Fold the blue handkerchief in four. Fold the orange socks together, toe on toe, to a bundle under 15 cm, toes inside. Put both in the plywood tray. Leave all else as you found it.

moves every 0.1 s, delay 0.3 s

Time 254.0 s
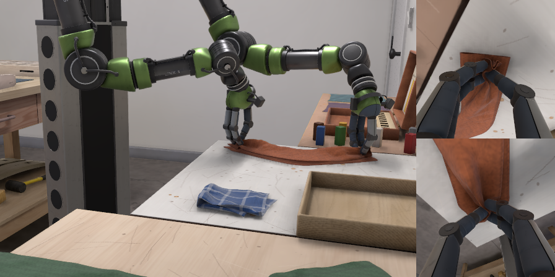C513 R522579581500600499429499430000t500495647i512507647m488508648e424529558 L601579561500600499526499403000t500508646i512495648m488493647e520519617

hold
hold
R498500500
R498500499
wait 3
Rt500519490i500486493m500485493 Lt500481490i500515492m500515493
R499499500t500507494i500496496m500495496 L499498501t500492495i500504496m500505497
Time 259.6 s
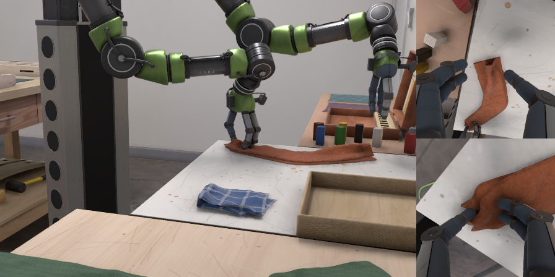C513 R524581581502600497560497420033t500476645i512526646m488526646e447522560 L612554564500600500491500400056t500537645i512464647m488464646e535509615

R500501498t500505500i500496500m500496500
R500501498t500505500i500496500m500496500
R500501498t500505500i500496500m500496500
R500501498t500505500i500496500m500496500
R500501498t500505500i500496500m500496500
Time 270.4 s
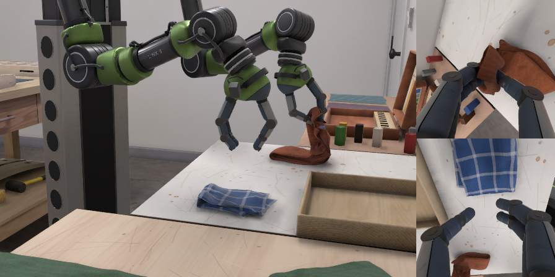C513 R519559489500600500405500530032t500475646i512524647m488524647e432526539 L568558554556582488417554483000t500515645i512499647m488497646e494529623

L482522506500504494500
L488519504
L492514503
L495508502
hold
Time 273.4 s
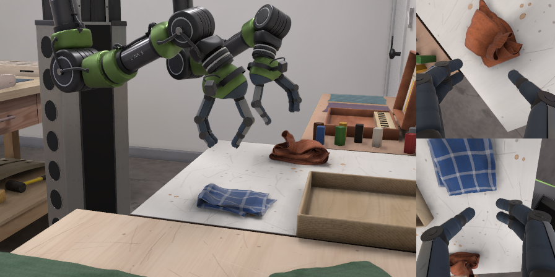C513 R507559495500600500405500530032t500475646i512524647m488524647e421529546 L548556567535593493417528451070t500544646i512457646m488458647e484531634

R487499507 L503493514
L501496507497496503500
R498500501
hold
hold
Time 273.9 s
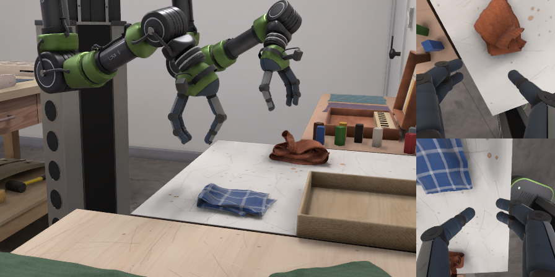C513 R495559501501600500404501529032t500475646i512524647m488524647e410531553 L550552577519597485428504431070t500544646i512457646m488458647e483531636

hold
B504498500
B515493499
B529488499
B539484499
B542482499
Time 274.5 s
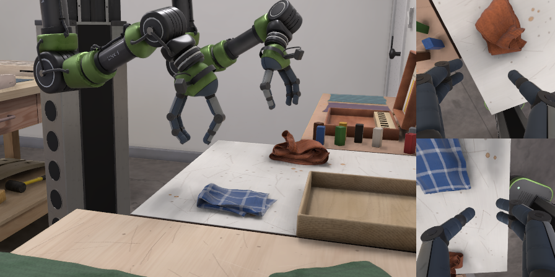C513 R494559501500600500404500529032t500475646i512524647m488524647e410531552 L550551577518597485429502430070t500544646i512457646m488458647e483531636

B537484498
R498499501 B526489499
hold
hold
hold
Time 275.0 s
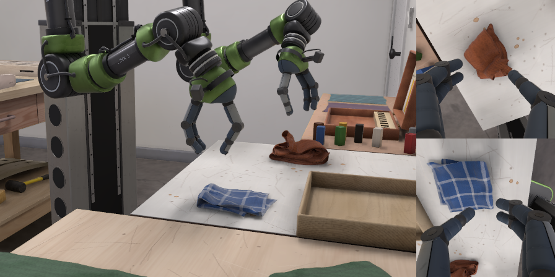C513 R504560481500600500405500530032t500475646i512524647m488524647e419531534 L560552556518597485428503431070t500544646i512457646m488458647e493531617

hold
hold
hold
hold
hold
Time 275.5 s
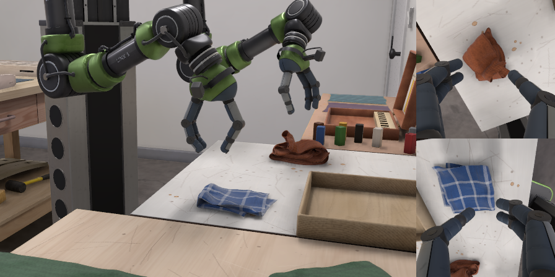C513 R503558481500600499405501530032t500475646i512524647m488524647e419531532 L559551557519597484428502430070t500544646i512457646m488458647e493531615

hold
hold
hold
hold
hold
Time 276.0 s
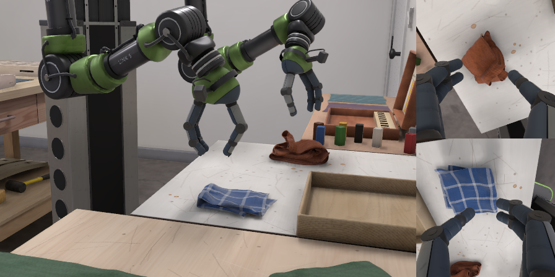C513 R504559480500600500405500530032t500475646i512524647m488524647e420531532 L560551555518597485428503431070t500544646i512457646m488458647e494531615

L494504499500503497500t500496500i500504500m500504500
L488508499501506495500t500495500i500505500m500505500
L483512499503509494500t500495500i500505500
L481513497505511495500t500499500i500501500m500501500
L481514496507512496500t500494499i500504500m500504499
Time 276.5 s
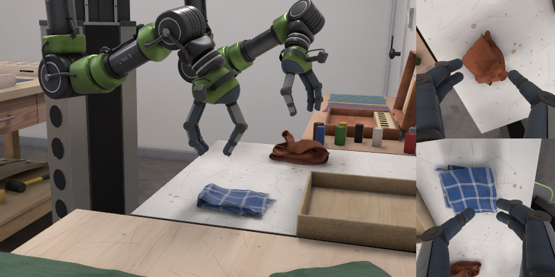C513 R504559480500600500405500530032t500475646i512524647m488524647e420531532 L560552555519597485428503431069t500544646i512458646m488458647e493531615

L481516496507512497500t500498500i500502500m500502500
L482516497507511497500t500494499i500505499m500505499
L483517497507510496500t500501500i500501500m500501500
L483517497507510496500t500501500
L484518497507510497500m500499501
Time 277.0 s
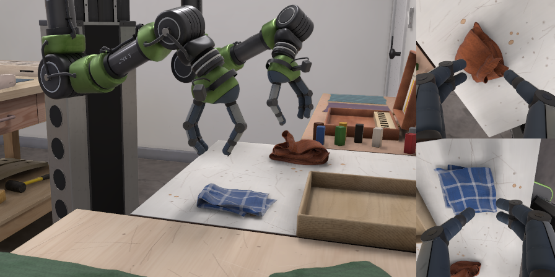C513 R504559480500600500405500530032t500475646i512524647m488524647e420531532 L553558554524596488419513443056t500537645i512463646m488464646e488531618

L487522497507507501500
L490527498507504505500m500499500
L493531498507501508500
L495532498506500508500
L497526499505500507500
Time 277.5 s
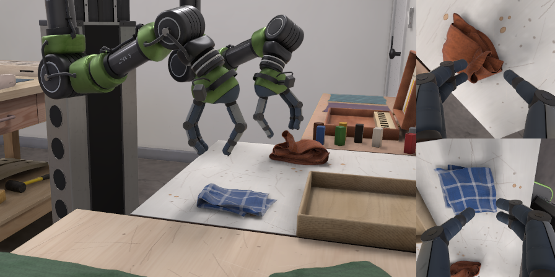C513 R504559480500600500405500530032t500475646i512524647m488524647e420531532 L547565553526596495412522457055t500537645i512464646m488464647e486531620

L498520500504500506500
L499514500503500505500
L499511501503500504500
L500507501
hold
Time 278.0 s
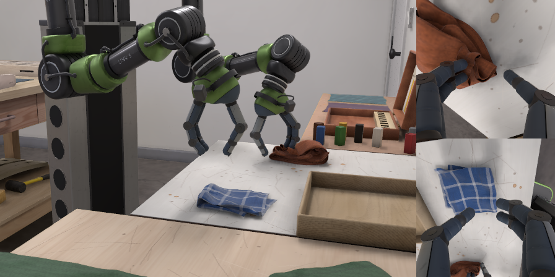C513 R504559480500600500405500530032t500475646i512524647m488524647e420531532 L545577552516599503410516460056t500537645i512464646m488464647e490531617

hold
Li500499500
Lm500501501
L499502501
hold
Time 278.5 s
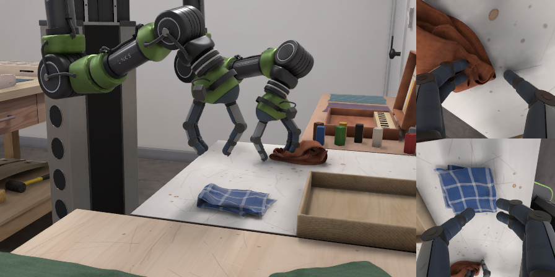C513 R504559480500600500405500530032t500475646i512524647m488524647e420531532 L545580552513599506409515460056t500537645i512464646m488464646e491531615

Li500500501
hold
Lt500495500i500505500m500505500
L500501502i500505500
L501501502t500495500i500505500
Lt500495500i500505500m500505500
L501502502t500495500i500505500
Lt500495500i500505500m500500501
Lt500495500i500505500
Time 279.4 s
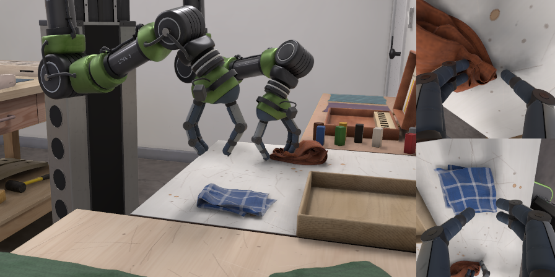C513 R504559480500600500405500530032t500475646i512524647m488524647e420531532 L545580552514599506409515460048t500532645i512467647m488466646e491531615

L500503502t500496501i500505500
L501503502t500496500i500506499
L501503502t500495500
L501503502t500494500i500506500
Lt500495500
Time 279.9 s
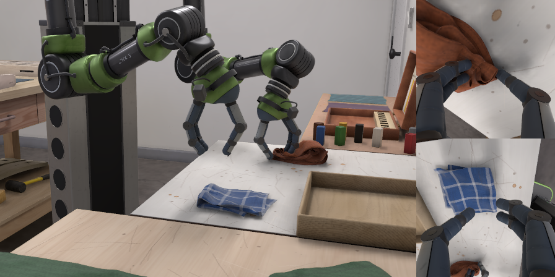C513 R504559480500600500405500530032t500475646i512524647m488524647e420531532 L546580552514599506409515460039t500525646i512471647m488467646e491531615

L501503502t500495500i500505500
L501504502t500495500i500506500
Lt500495500
L501504502t500495500i500506500
Lt500495500i500507499m500496501
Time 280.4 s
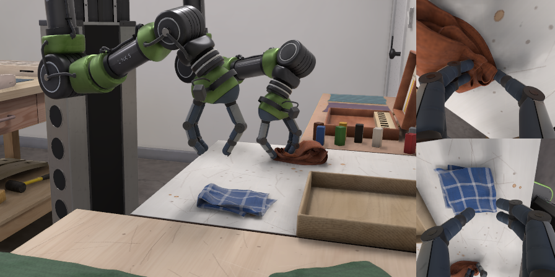C513 R504559480500600500405500530032t500475646i512524647m488524647e420531532 L546580553514599506410515460029t500517646i512474647m488469646e492531615

L501504502t500495500i500504499
L500505502t500495500i500501499
L500505502t500494500
Lt500494500
Lt500494499i500500501
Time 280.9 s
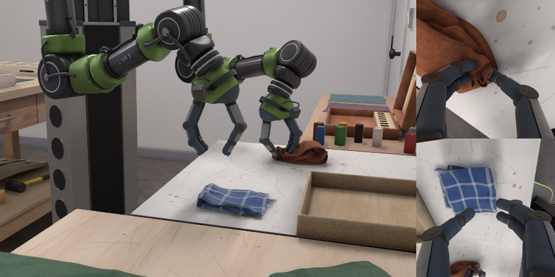C513 R504559480500600500405500530032t500475646i512524647m488524647e420531532 L547580553514599506410515460020t500510646i512477647m488471646e492531614

L500504502t500495498i500503500m500502501
Lt500487493i500511497m500510499
L502503503498499503500t500481488i500517495m500516497
L503502503497496506500t500481488i500518494m500517496
L504499504495493509500t500487491i500516495
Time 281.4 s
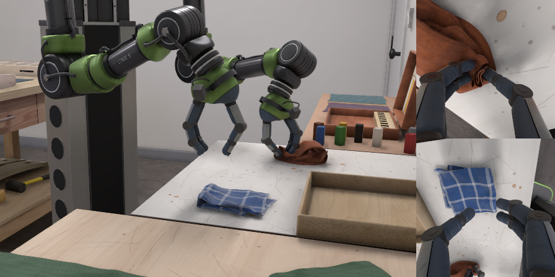C513 R504559480500600500405500530032t500475646i512524647m488524647e420531532 L547580553514599506410515460013t500503645i512476646m488471645e492531614

L505498504494492511500t500488493
L505498504495493510500
Li500515495m500512497
Lt500487492i500515495
L500501502
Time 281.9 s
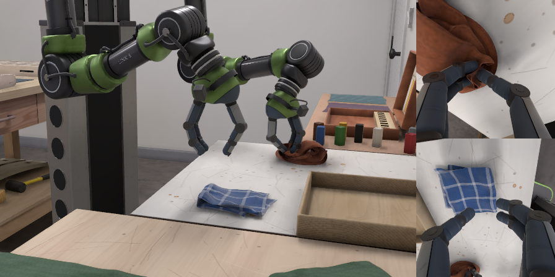C513 R504559480500600500405500530032t500475646i512524647m488524647e420531532 L549579554504600502412505453000t500495641i512481645m488478644e494531614

hold
hold
hold
hold
hold
hold
Li500515495
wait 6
L499500501499499499500t500489493i500514495
Lt500504500i500507498m500505500
L501498502498500498500t500522504i500497501m500499502
L502497503498500497500t500527504i500493501m500496502
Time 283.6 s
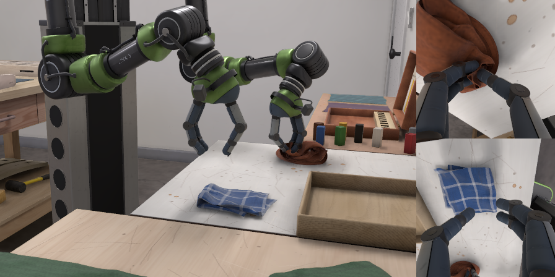C513 R504559480500600500405500530032t500475646i512524647m488524647e420531532 L550579554500600500413501451000t500496641i512482645m488479644e495531613

L503494504498500496500t500528503i500491502m500494502
L503492504498500495500t500516501i500492501m500493502
L503489503497500495500t500505500i500496500m500494501
L502486502497499495500i500499500m500495501
L502480502496495495500t500498500i500501500m500498501
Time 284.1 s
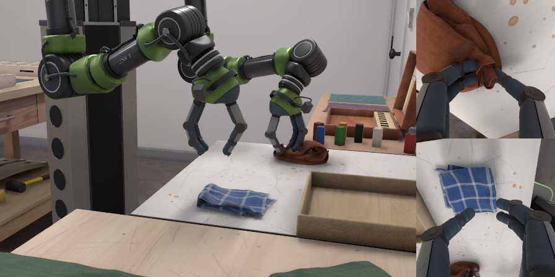C513 R504559480500600500405500530032t500475646i512524647m488524647e420531532 L550578555504600498413502450027t500522645i512478646m488478646e494531614

L502474502496491496500m500501500
L508467501496485499500
L516462500497481501500m500502499
L525460499498478503500
L531462499498477504500m500501500
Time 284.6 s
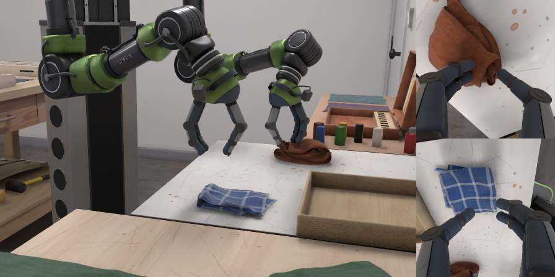C513 R504559480500600500405500530032t500475646i512524647m488524647e420531532 L552571555511599494416506446036t500526645i512475647m488473647e491531616

L529469499499481505500
L522477499500486504500
L512487499500492503500
L505493500
hold
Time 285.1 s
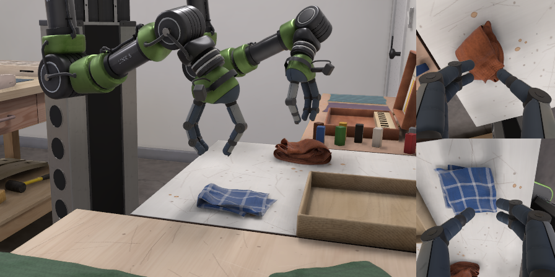C513 R504559480500600500405500530032t500475646i512524647m488524647e420531532 L562556555509599494435501424034t500526645i512475647m488475647e498531612

hold
hold
hold
Lt500508500i500491500m500492500
R499499501 L499499501500499500500t500517500i500483500m500483500
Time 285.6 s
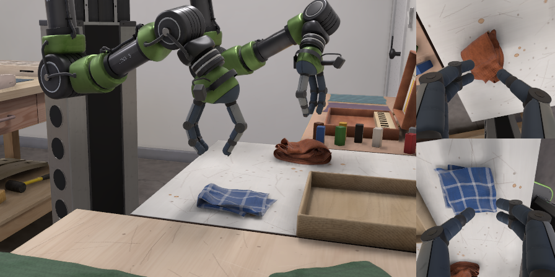C513 R504559480500600500405500530032t500475646i512524647m488524647e420531532 L565553554506600494441499420034t500526645i512475647m488475647e502530610

R499500501 L499503501500494500500t500524500i500476500m500476500
R498504501500499500500 L499507501501489501500t500527500i500473500m500473500
R497509500500498500500 L499512501501484502500t500527500i500473500m500472500
R496515500500497500500 L499514502502481503500t500521500i500477500
R495521500500496500500 L498516502501479503500t500514499i500486499m500486499
R494526500500495500500 L499516502501479503500
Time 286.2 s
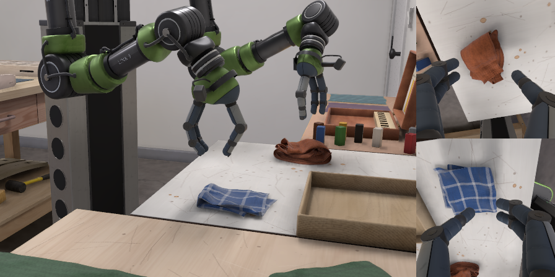C513 R504559480500600500404500529032t500475646i512524647m488524647e420531532 L565554555506600495447499415090t500554646i512447647m488447647e501530611

R494527501500496500500 L499516502501479503500
R495527500500496500500 L499516502501479503500
R496525501 L499517502501483502500
R497523500 L499520501501487501500
R498520501 L499525501
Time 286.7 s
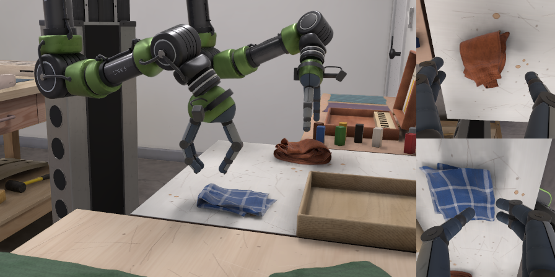C513 R502568480500600500403500524032t500475646i512524647m488524647e417531534 L565560555503600498471499404126t500572645i512429647m488429647e497531613

R499517500 L499531501
R499513501 L499533501500499500500
R500510501 L499532501
R500507501 L499526501
R500506500 L499520500
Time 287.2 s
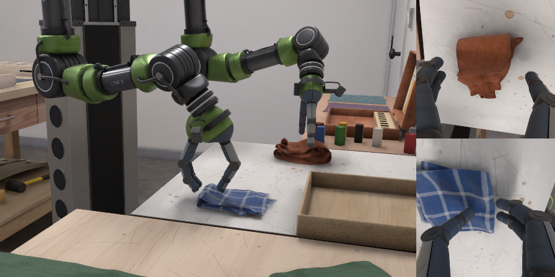C513 R501578480500600500402500522032t500475646i512524647m488524647e415531535 L565571556500600500489500401126t500572645i512429647m488429647e493531615

R499506500 L499514500
R499506500 L499511500
hold
hold
L500501500
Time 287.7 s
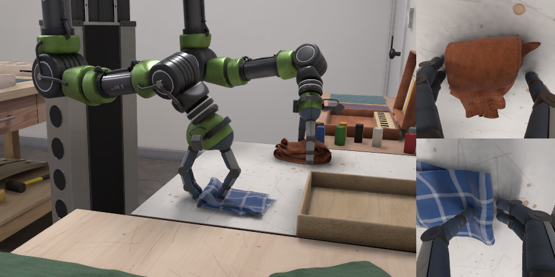C513 R502581480500600500402500522032t500475645i512524647m488524647e415531535 L565581556500600500489500401126t500572645i512429647m488429647e492531616

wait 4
R499502500t500504501i500495500m500495500 L499498500t500491500i500509500m500508500
R501502500 L499497500t500487500i500512500m500512500
R502502500t500504500i500495500m500495500 Lt500487500i500512500m500512500
R502502500t500505500i500495500m500495500 Lt500488500i500512500m500511500
R502502500t500505500i500495500m500495500 Lt500488500i500512500m500511500
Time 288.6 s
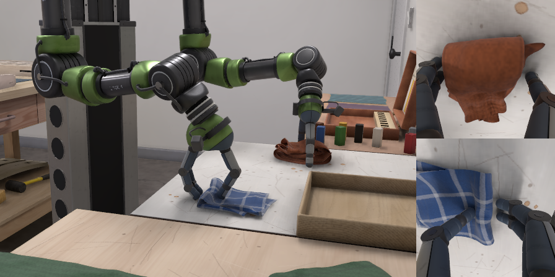C513 R502581480501600500402501522030t500476645i512523647m488523647e415531535 L565582556500600500489500401123t500571645i512431647m488430647e492531616

R502502500i500495500m500495500 Lt500488500i500512500m500512500
R502502500t500504500i500495500m500494500 Lt500488500i500512500m500512500
R503502500t500504500i500495500m500494500 Lt500488500i500512500m500512500
R503502500t500504501i500495500m500494500 Lt500497500i500502500m500502500
R503502500t500504501i500494500m500494500 Lt500490499i500507499m500507499
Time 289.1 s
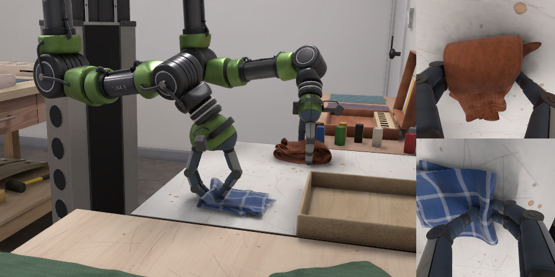C513 R504581479501600500402501522015t500483645i512515647m488515647e416531534 L565582556500600500489500401083t500550645i512451647m488450647e492531616

R502502500t500504501i500494500m500494500 Lt500484498i500512499m500512499
Rt500505500i500494499m500494499 Lt500482497i500515499m500514499
Rt500505500i500493499m500493499 Lt500486497i500513498m500513498
Rt500501500i500494499m500493499 Lt500492499i500509499m500509499
Ri500494499 Lt500497501
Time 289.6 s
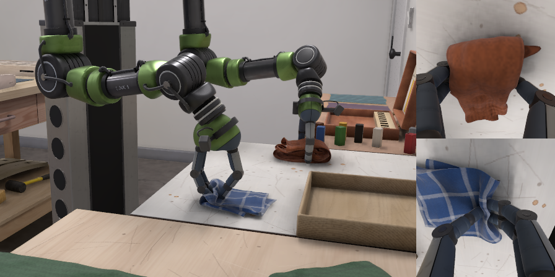C513 R505581479500600500402500522002t500489645i512509647m488508647e418531533 L565582556500600500489500401055t500535645i512463646m488462646e492531616

R499502500t500505498i500496498m500494497 L500498501t500500502i500502501m500502501
R500496500500500499500t500512495i500492496m500490495 L500495501i500501501m500501501
R502488499500500498500t500517492i500488494m500486493 L500491500
R505478499499500497500t500518491i500487493 L499486500
R507469499499500496500m500486493 L499483500t500500501
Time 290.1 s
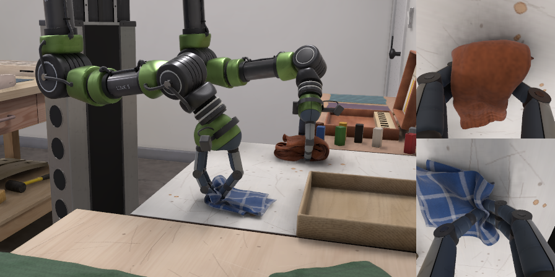C513 R505581479500600500402500522000t500490646i512505647m488505648e418531533 L565582556500600500489500401031t500523644i512475645m488474645e492531616

R508464499499500496500 L499479501
R510462498499500495500i500487494 L499477501
R512457498499500495500t500516492 L499472501
R515453497499500494500 L499467500
R517449496499500493500 L499465500
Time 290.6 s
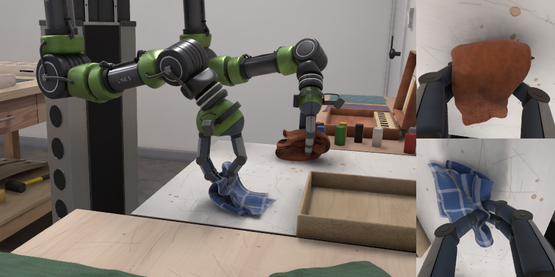C513 R508572478504600499403505522000t500492645i512505647m488504647e419531532 L565576556500600500489500401032t500524645i512476646m488475646e492531615

R517450497499500493500 L499465500
R514458497499500494500 L499471501
R510469498499500496500 L499478501
R505482499 L499488501
L499494500
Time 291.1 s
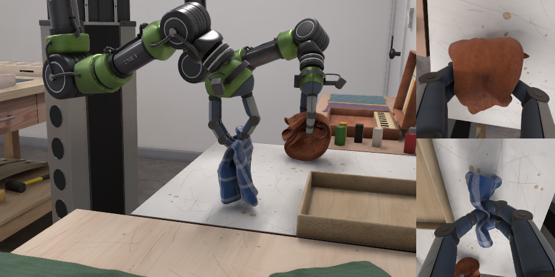C513 R515553477513599497403513522000t500492645i512505647m488504647e424531529 L565563556501600500489500401032t500524646i512476646m488475646e494531614

hold
hold
hold
hold
hold
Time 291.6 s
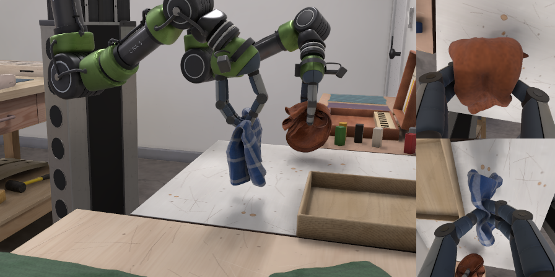C513 R517545476517599496404517522000t500492645i512505647m488504647e427530527 L565558556500600500489500401032t500524646i512476646m488475646e496531613

R500500501
hold
hold
R499499501
hold
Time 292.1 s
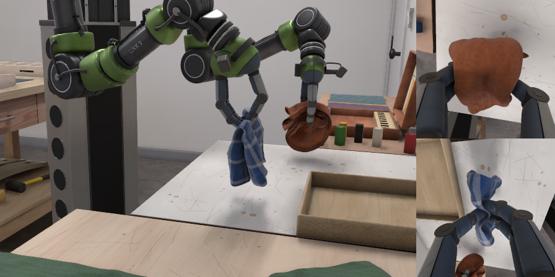C513 R517545476517599496404517522000t500492645i512505647m488504647e427530527 L565558556500600500489500401032t500524646i512476646m488475646e496531613

hold
hold
hold
hold
hold
